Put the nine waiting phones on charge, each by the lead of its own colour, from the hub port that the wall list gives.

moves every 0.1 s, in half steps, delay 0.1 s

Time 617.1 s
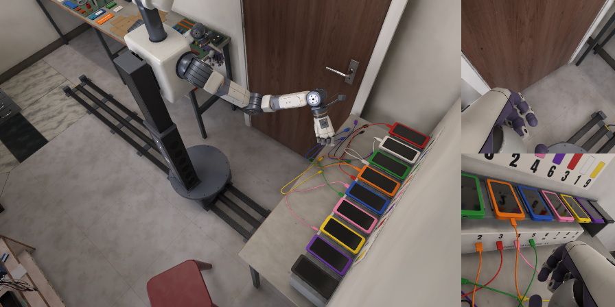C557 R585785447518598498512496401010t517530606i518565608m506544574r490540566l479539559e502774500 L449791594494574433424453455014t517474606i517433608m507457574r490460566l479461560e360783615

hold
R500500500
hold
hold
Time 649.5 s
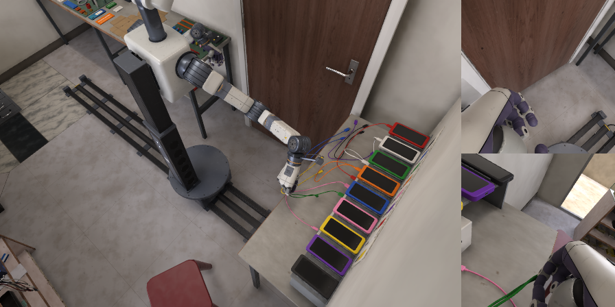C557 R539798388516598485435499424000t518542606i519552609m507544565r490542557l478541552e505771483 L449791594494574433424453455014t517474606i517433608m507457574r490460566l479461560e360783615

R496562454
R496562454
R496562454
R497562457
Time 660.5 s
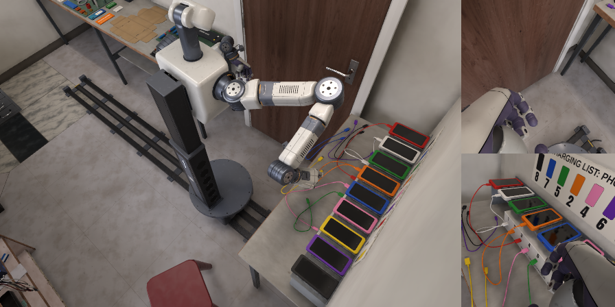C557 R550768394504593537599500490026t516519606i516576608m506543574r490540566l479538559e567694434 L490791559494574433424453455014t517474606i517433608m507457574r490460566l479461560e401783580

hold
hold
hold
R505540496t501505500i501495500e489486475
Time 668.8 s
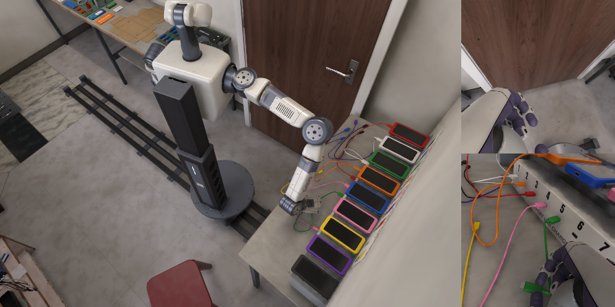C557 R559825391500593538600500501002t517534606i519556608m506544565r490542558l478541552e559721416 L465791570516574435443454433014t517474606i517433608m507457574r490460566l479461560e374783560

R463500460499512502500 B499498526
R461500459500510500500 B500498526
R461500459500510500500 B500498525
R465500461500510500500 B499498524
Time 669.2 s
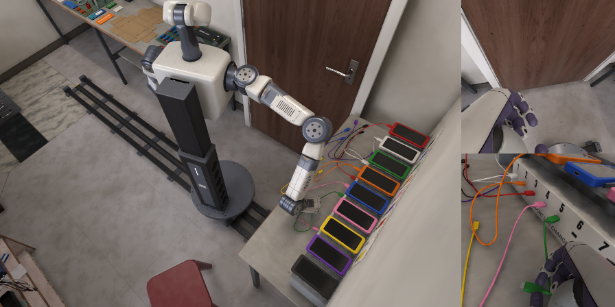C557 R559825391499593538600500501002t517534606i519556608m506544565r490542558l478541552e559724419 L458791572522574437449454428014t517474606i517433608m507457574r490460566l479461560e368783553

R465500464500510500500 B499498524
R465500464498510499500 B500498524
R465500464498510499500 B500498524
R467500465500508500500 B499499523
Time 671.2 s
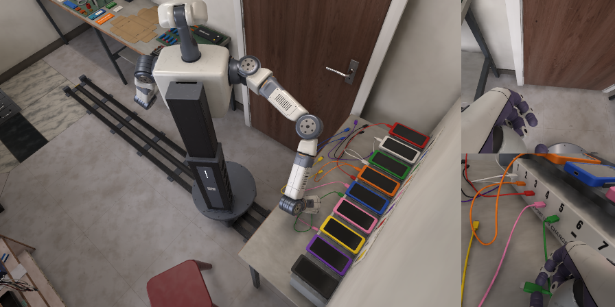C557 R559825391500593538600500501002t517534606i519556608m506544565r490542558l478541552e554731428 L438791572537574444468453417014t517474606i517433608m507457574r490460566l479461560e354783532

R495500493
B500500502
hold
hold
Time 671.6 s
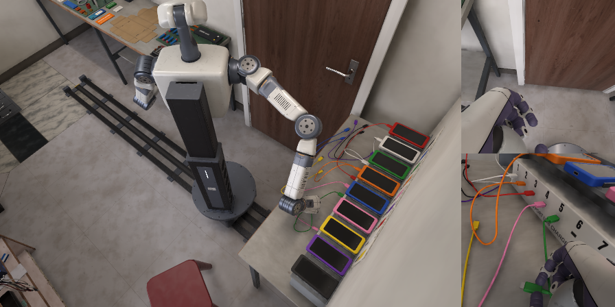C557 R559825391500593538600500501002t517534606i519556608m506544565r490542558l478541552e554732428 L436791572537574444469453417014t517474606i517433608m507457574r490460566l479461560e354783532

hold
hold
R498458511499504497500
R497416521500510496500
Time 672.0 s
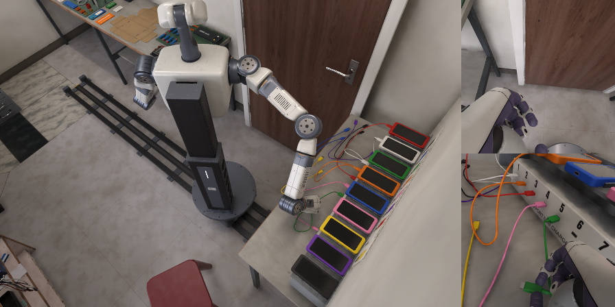C557 R559825391500593538600500500002t517534606i519556608m506544565r490542558l478541552e556730429 L436791572537574444469453417014t517474606i517433608m507457574r490460566l479461560e354783532

R493392524499512495500t501504498
R486392520499512495500t501505498i501494497
R484388516501514494500t501506498m500500499r500501499l500500499
R484388516503516495500t500507497i501493496
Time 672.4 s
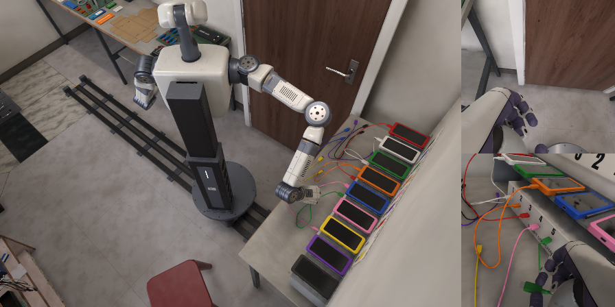C557 R558806395506593536600496493002t518534606i519556608m506544565r490542558l478541552e563721435 L437791572537574444469453417014t517474606i517433608m507457574r490460566l479461560e354783532

R488390521501520494500i501492496m500501499e529456533
R494396527501524494500t501508496i502491495m500501499r500500499e531458539
R505416531503532495500e532470544
R515438534502536497500e533482558
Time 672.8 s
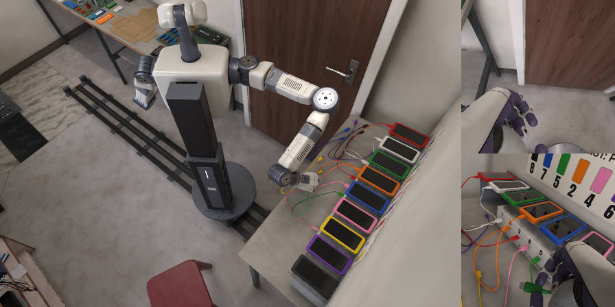C557 R556783399515593534597492479002t517534606i518556608m506545563r490543557l478541551e570712442 L436791572537574444469453417014t517474606i517433608m507457574r490460566l479461560e354783532

R521462535502540497500e537490568
R527474534501540498500
R528484532503538499500
R529490533503538499500t500506497i500494496r500501499
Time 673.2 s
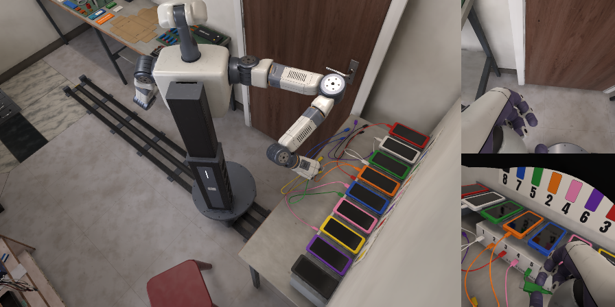C557 R560773406526592529587490452002t518534606i519556608m506545563r490543556l478541551e577709456 L436791572537574444469453417014t517474606i517433608m507457574r490460566l479461560e354783532

R529494533501540498500t500504499i500496498
R531498534501540498500m500499501r500500501
R532500532501538498500l501500501
R534502533502540501500t500504498m500499502
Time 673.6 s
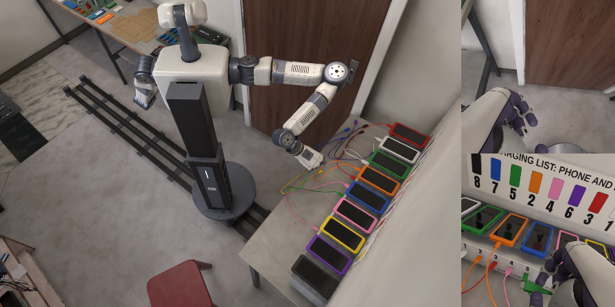C557 R566772413534591522571490430002t518534607i518556609m506545563r490543556l478541551e583712474 L436791572537574444469453417014t517474606i517433608m507457574r490460566l479461560e354783532

R534504533500540500500
R534504533500540500500
R534504533501540498500
R534504533501540498500
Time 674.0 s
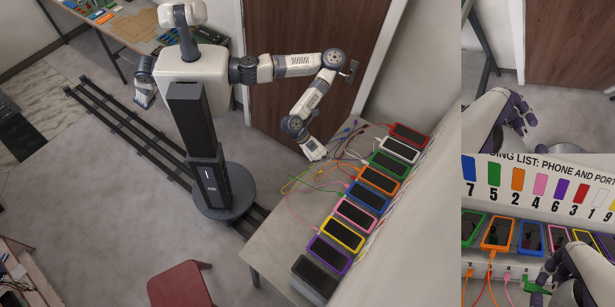C557 R574772419539591512548491413001t517534606i518556609m506544565r490543557l479541552e584714499 L437791572537574444469453417014t517474606i517433608m507457574r490460566l479461560e354783532

R534504533500540500500i501495497
R532504532500540500500
R533504535500540500500
R534504533500540500500
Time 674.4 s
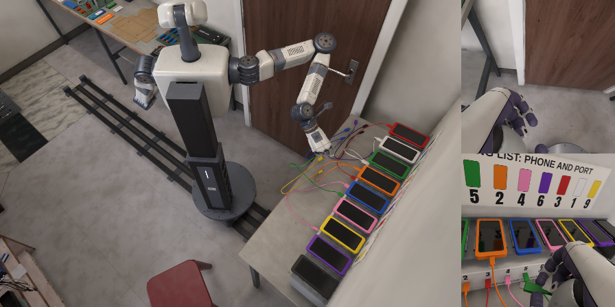C557 R581773426542591501521491403001t517534606i518556608m506544565r490543557l479541552e578712523 L437791572537574444469453417014t517474606i517433608m507457574r490460566l479461560e354783532

R532504532500540500500t501505498i501494497m500501499
R533502531500540500500t501504498i501495497r500500499l500500499
R535502532500540500500
R535504532500540500500t500504498r500499500l500499500
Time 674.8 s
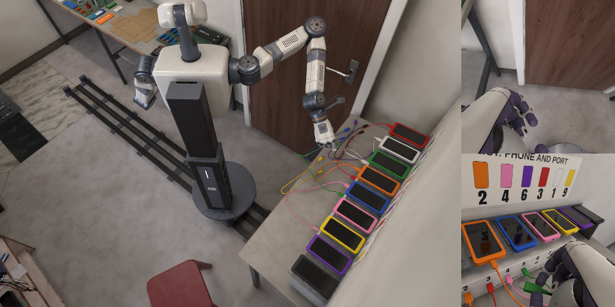C557 R588774433541591488489492401002t518534606i518556608m506545564r490543557l479541552e568695537 L436791572537574444469453417014t517474606i517433608m507457574r490460566l479461560e354783532

R535504532498540499500i501496498m500500501r500500501l500500501
R535504532498540499500
R536506530501540498500
R534508529501540498500
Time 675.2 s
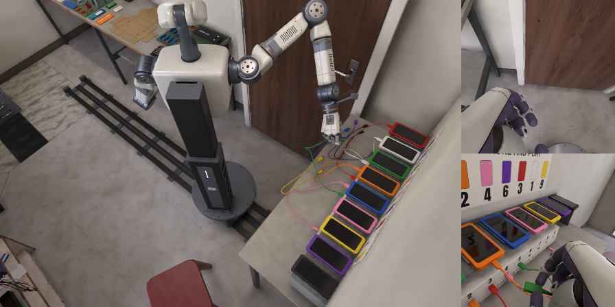C557 R595774439537590478465492407002t517534606i519556608m506545565r490542558l478541552e567678530 L436791572537574444469453417014t517474606i517433608m507457574r490460566l479461560e354783532

R536512530500540500500
R539516532500538500500
R544528528504538498500
R548544521505536496500
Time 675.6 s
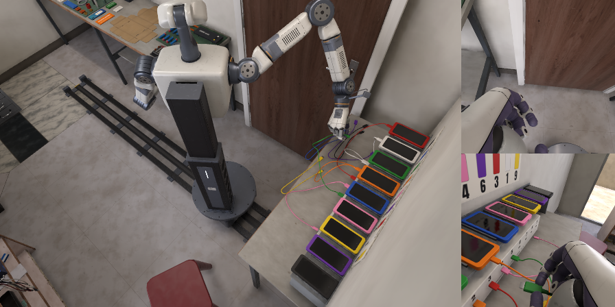C557 R602776445531590468440493421002t517534606i519556608m506545565r490543558l478541552e569671518 L436791572537574444469453417014t517474606i517433608m507457574r490460566l479461560e354783532

R550566501505524496500i501495497
R551584483506510494500t501505498i501494497m500500499r500500499l501500499
R547580470t501506497i501493496
R540562467t501507497i501492496m500500498l500500499
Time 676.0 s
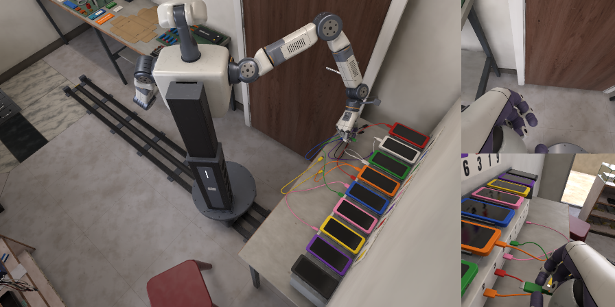C557 R613789446527590466426497433002t517534606i519556608m506545565r490543558l478541552e577683508 L436791572537574444469453417014t517474606i517433608m507457574r490460566l479461560e354783532

R524532479501498498500t501508496r500501499
Rt501507497
Rt500504498i501495497
R499498502t500504499m500500501
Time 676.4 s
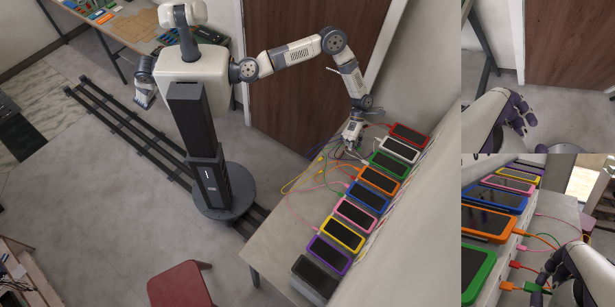C557 R618798441528590467426499433002t518534606i518556608m506545563r490543556l478541551e581691502 L437791572537574444469453417014t517474606i517433608m507457574r490460566l479461560e354783532

R500500500r500499501l501500501
Rm500500502
R510500490501500503500
R530500476503498506500
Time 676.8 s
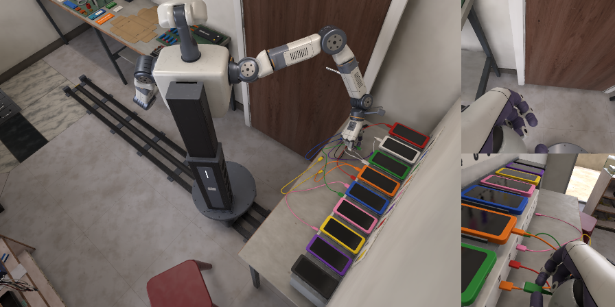C557 R618798442529590467426499432002t517534607i518556608m506545564r490543557l478541552e581691503 L437791572537574444469453417014t517474606i517433608m507457574r490460566l479461560e354783532

R540500467505498507500
R537500468505500507500
R524500479
hold
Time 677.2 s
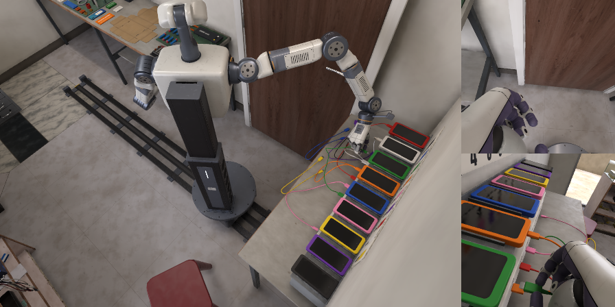C557 R625797436524592470427497432002t517534607i518556608m506545565r490542557l479541552e583695496 L437791572537574444469453417014t517474606i517433608m507457574r490460566l479461560e354783532

R503500499500498500500
R499500502
hold
R501500498501500498500
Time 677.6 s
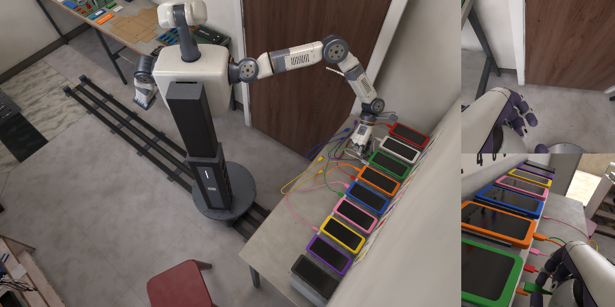C557 R626797435524593471427497431002t517534607i518556608m506545565r490542557l479541552e583696495 L436791572537574444469453417014t517474606i517433608m507457574r490460566l479461560e354783532

R501500498499502497500
R501500498
R504500498
R505500496
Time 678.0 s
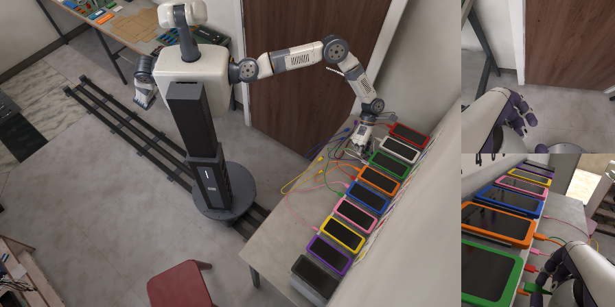C557 R626798435525592470427498432002t517534607i518556608m506545565r490542557l479541552e583696495 L436791572537574444469453417014t517474606i517433608m507457574r490460566l479461560e354783532

R506500494
R506500494
hold
Rt502505497
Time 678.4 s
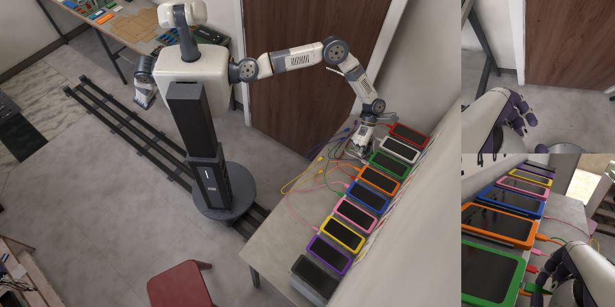C557 R627797434525592470427498432002t517534607i518556608m506545565r490542557l479541552e583697494 L436791572537574444469453417014t517474606i517433608m507457574r490460566l479461560e354783532

Rt502506497i501494497m500500499
Rr499500499l500500499
Rt502513493i503487492m500499500r499500500l500499500
R505500499500504500500t504523486i505479484l500500501
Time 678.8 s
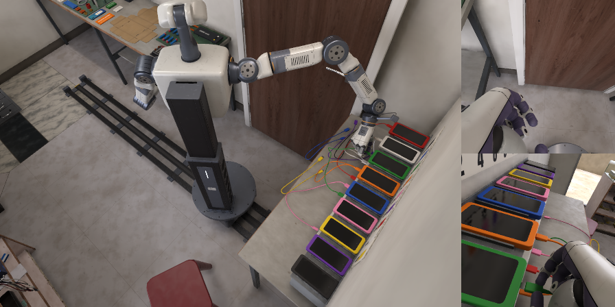C557 R627797434525592470427498432002t517534606i518556608m506545564r490542557l479541552e583697494 L436791572537574444469453417014t517474606i517433608m507457574r490460566l479461560e354783532

R506500497500506500500t505530478i507473476l500500501
R508500498500508500500m500501499r500500499l500501499
R508498498500506500500i508472475
Rr500501499
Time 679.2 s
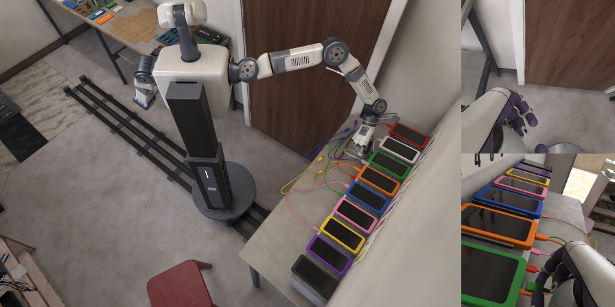C557 R628797434524592469424497435000t516536606i518557608m506544564r489542557l478541552e583698493 L436791572537574444469453417014t517474606i517433608m507457574r490460566l479461560e354783532

Rm500500499r500501499
hold
hold
R504502493495500493500
R504502493493498489500
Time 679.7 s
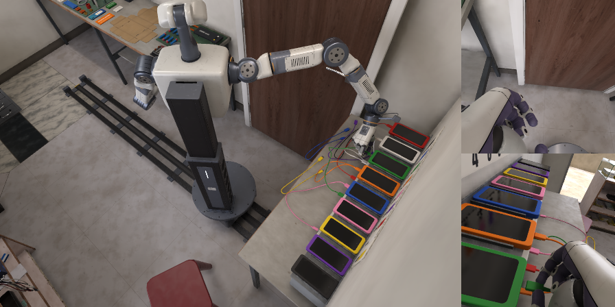C557 R628797434523592469423498436000t516537606i518558609m506545563r490543556l478542551e583698493 L436791572537574444469453417014t517474606i517433608m507457574r490460566l479461560e354783532

R506502494493498492500
R509500492
R510500490
R511498488
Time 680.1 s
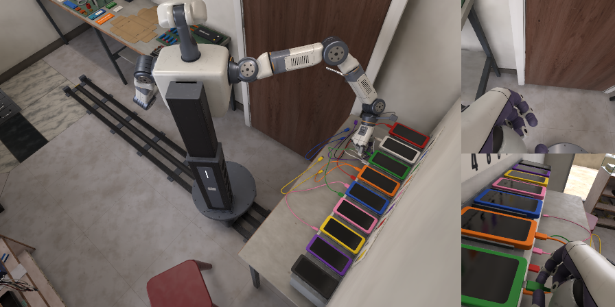C557 R628798434528590466424499435000t516537606i518558609m506545563r490543556l478542551e583698494 L436791572537574444469453417014t517474606i517433608m507457574r490460566l479461560e354783532

hold
hold
hold
R512500491498498499500
R513500489t508526480i508470474
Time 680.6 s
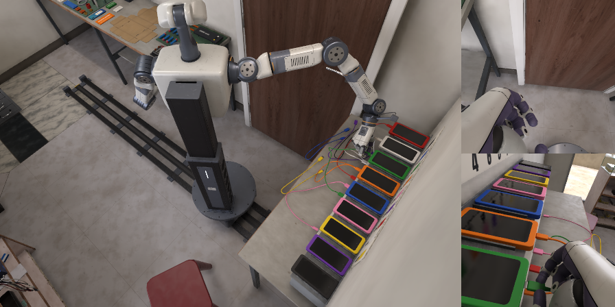C557 R628798433528590466423499436000t515538605i518558609m506545563r490543556l478542551e583698494 L436791572537574444469453417014t517474606i517433608m507457574r490460566l479461560e354783532

R515500486498500499500
R519500483
Rt508526479i508470475
hold
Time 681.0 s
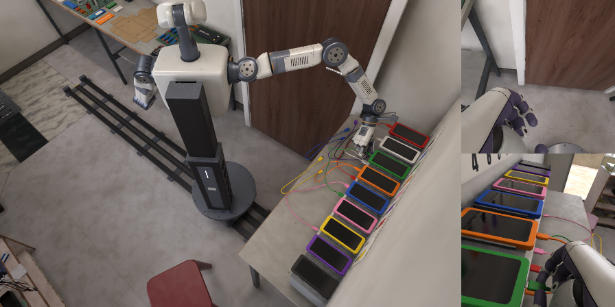C557 R629798433528589465423499436000t514538605i518558608m506545563r490543556l478542551e583699493 L436791572538574444469453417014t517474606i517433608m507457574r490460566l479461560e354783532

hold
R505498491t505514492i504482490
R497500498500500500500t501500500i500499500
R496502500t500498500i500502500
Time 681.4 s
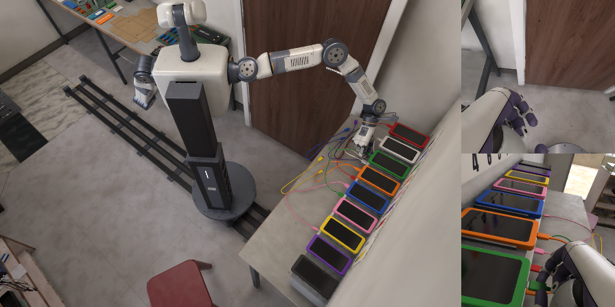C557 R629798433529589465423500436000t514538605i518558609m506545563r490543556l478542551e583699494 L436791572537574444469453417014t517474606i517433608m507457574r490460566l479461560e354783532

R498502499t500496500i499504500
Rt501492501i499507499m500499503r500499502l500499501
R497498501502498501500t503491502i499507499m500500506r500500504l500500503
R493498505503492502500t503495501i500504499m500500506r500499504l500499504
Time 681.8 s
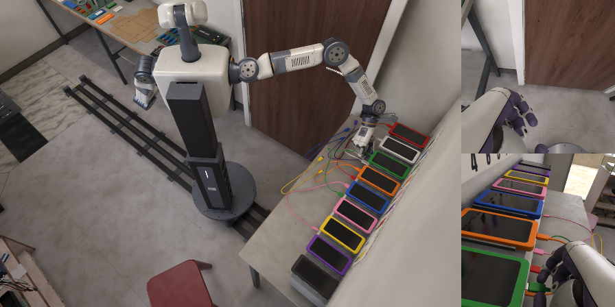C557 R628798433529589465423499436006t514533605i518563609m506545563r490543556l478542551e583698494 L437791572537574444469453417014t517474606i517433608m507457574r490460566l479461560e354783532

R489500507506484506500i500500499m500500506r500497504e496478502
R485500510508478507500i500499500m500499505r500497504l501498504e494472506
R482500511509478508500t501501500m500499504r500499504e494474510
R489498507506486506500r500501503l501499503
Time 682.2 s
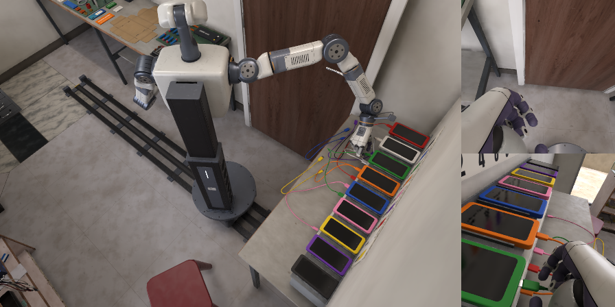C557 R626798435529591471430500429012t516528606i517566607m506544571r490540562l478540556e583694495 L437791572537574444469453417014t517474606i517433608m507457574r490460566l479461560e354783532

Rr500500502
R500500500500498500500m500500501r500500502l501500502
hold
hold
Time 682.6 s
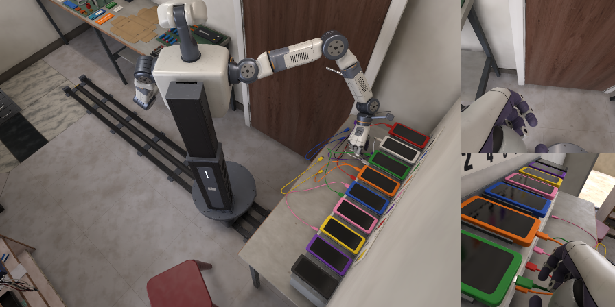C557 R625798436528593476435500424011t517529606i517566608m506543574r490540565l479539559e582692496 L436791572537574444469453417014t517474606i517433608m507457574r490460566l479461560e354783532

R499502497492492493500
R498504496487484486500
R498504496485482482500
R498504496485482482500
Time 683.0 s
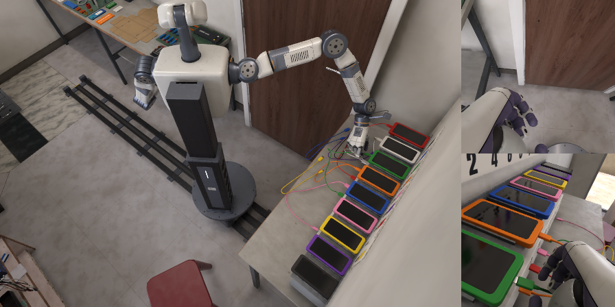C557 R625798435534590473440500420011t517529606i517566608m506543574r490540566l479539560e582693500 L436791572537574444469453417014t517474606i517433608m507457574r490460566l479461560e354783532

R498504496485480482500
R497504498486482485500
R497504498492488491500
R498502499
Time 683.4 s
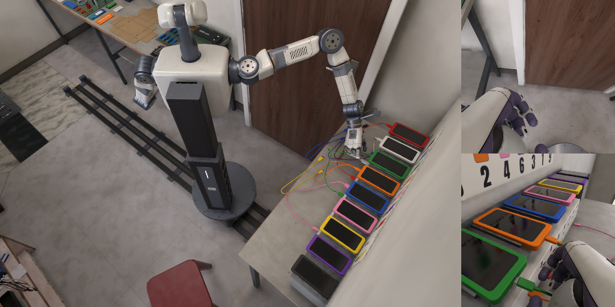C557 R625799434549582470451498413011t517529606i517566608m506543574r490540566l479539560e580699512 L436791572537574444469453417014t517474606i517433608m507457574r490460566l479461560e354783532

hold
hold
hold
hold
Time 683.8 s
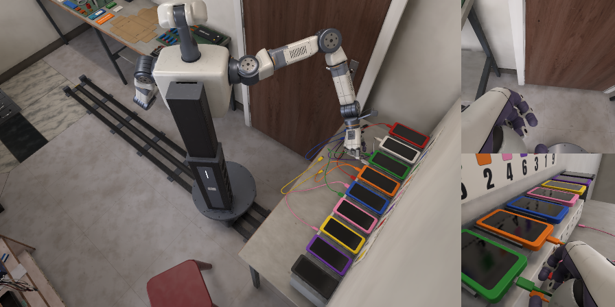C557 R625799434551581470453498412011t517529606i517566608m506543574r490540566l479539560e580700514 L436791572537574444469453417014t517474606i517433608m507457574r490460566l479461560e354783532

Rt500504500i500495500
hold
Rt500504500i500495500
Ri501495500
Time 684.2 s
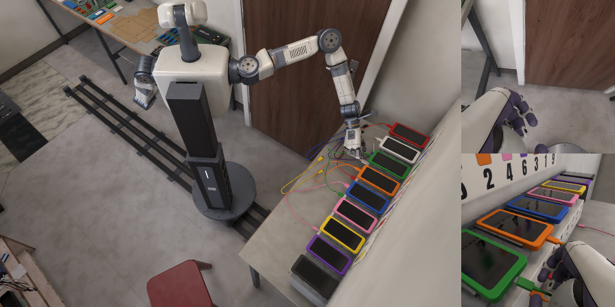C557 R625799434551581470452497412007t517531606i518563608m506543574r490540566l479539560e580700514 L436791572537574444469453417014t517474606i517433608m507457574r490460566l479461560e354783532

Ri501495500
Rt500498500i501495500
Rt500496500i500495500
Ri500495500
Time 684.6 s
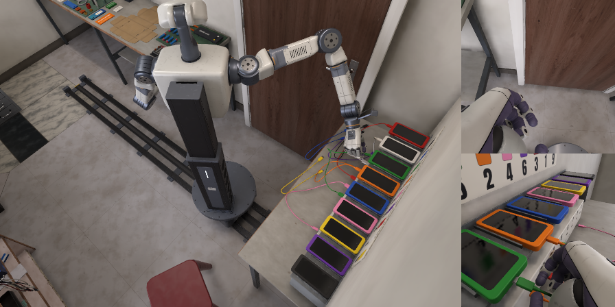C557 R625799434551581470452497412002t517532606i519556608m506543574r490540566l479539560e580700514 L436791572537574444469453417014t517474606i517433608m507457574r490460566l479461560e354783532

Rt500503499i500497498
Rt501514494i502490492m500500498r500500498l500500498
Rt503525486i505481484m500500497r500500497l500500497
Rt505530479i506475477m500500497
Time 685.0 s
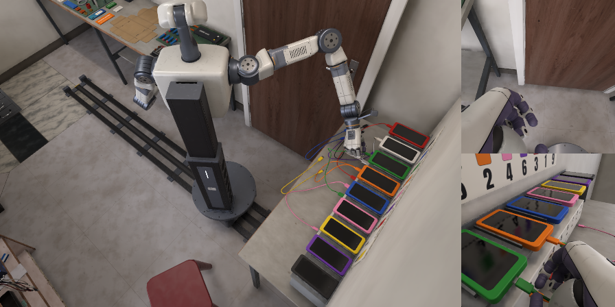C557 R625799434551581470452497412000t517534605i520553607m507543574r490540566l479539559e580700514 L436791572537574444469453417014t517474606i517433608m507457574r490460566l479461560e354783532

Ri505474476m500500497r500500497l501500497
Rt506528479i507473475m500500497r500500497
Rt506528478i507472474m500500497l501501498
Ri508471473m500500497r500500497l500501498
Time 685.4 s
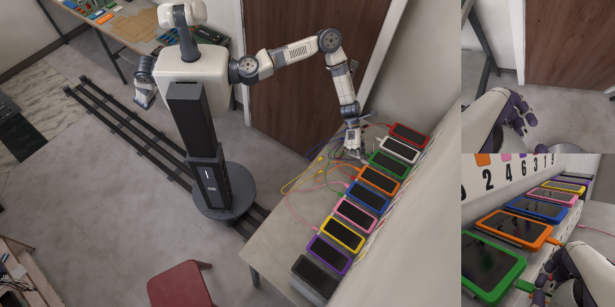C557 R625799434551581470452497412000t516537605i519555609m507543570r490540562l479539556e580700514 L436791572537574444469453417014t517474606i517433608m507457574r490460566l479461560e354783532

Rt507528477m500500497l500500498
Ri508470472m500500497r500501497l500500498
hold
Rt507528477m500501498r500501498l500501498
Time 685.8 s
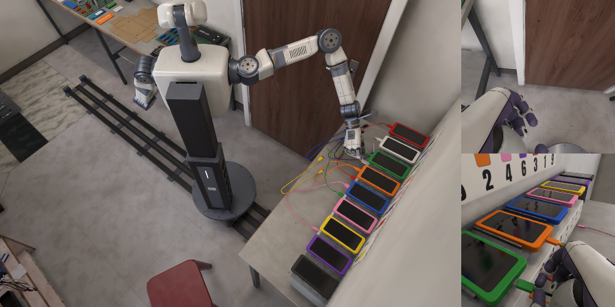C557 R625799434551581470452497412000t516538606i518555609m507543566r490540559l479540553e580700514 L436791572537574444469453417014t517474606i517433608m507457574r490460566l479461560e354783532

R502500504502502504500
R504498505508510509500
R506498506513516514500m500501499r500501499l500501499
R504496500513518517500t506523481i507474477m500501499
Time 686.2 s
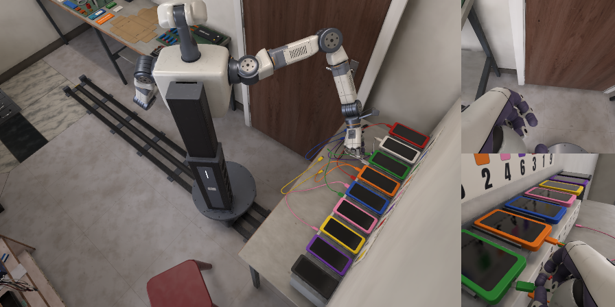C557 R625798435548583470450498414000t516544603i520550606m507544564r490541557l478541551e581697510 L436791572537574444469453417014t517474606i517433608m507457574r490460566l479461560e354783532

R502494501513516514500r499501499
R502494504513516514500r499501499
R501496503508510509500t506524480i506475477
Rt506522483i506477480r500501500
